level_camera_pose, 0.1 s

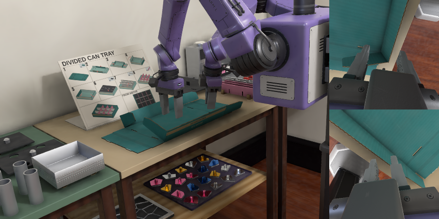R 128 448 1347, -10 97 22, -8 -23 97, 26. L -14 437 1250, 0 100 0, 69 0 -72, 55. Base. Camera 1335, -3 32 95, 100 9 0
R532612587490597522492477597026 L496609562500600500569500428055 B500500500

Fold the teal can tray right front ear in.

R543612595496599516523485596000 L508614571500600500566500425055
